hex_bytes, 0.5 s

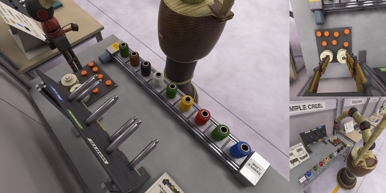R -360 605 545, 1 100 1, 64 1 -77, 59. Base. Camera 820, -2 86 50, 100 2 0

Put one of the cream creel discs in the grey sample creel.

59798CA3D80A80F78F8CB800800800
